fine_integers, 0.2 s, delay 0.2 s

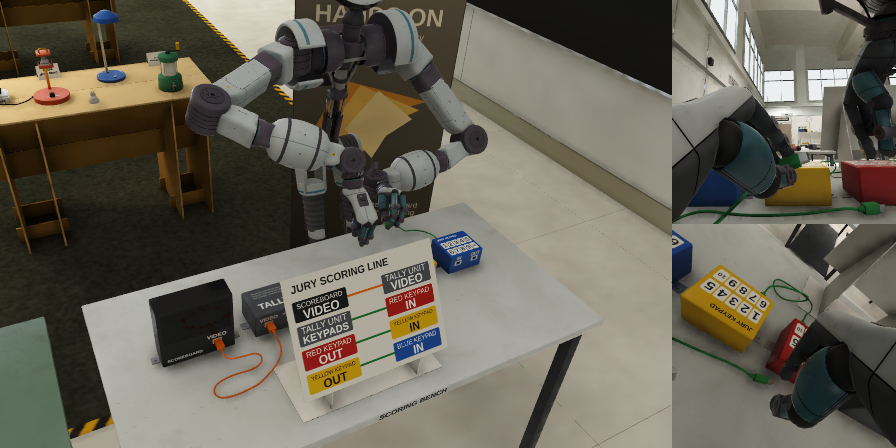R 564 -234 113, -14 -5 -99, 99 -4 -14, 11, tips 21 36 153, 23 81 155, 8 55 90. L 517 -80 96, 78 -47 -42, -57 -26 -78, 8, tips 21 -42 153, 30 -72 155, 6 -70 154. Base. Camera 1856 -1100 1268, -70 42 -58, 48 88 6
56407,-23420,11312,-22108,-21339,2076,1149,2124,3595,15277,2300,8092,15484,825,5477,9003,51742,-7961,9558,-17384,17255,-15204,820,2134,-4201,15309,2981,-7157,15519,628,-6964,15402,0,0,0

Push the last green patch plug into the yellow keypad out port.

56714,-23813,10012,-21488,-25313,2417,1131,2108,3610,15275,2294,8068,15449,858,5475,9216,50795,-3014,9487,-17301,17217,-15277,0,2359,-6547,14424,2909,-5367,14823,661,-6269,15065,-3,-2,0
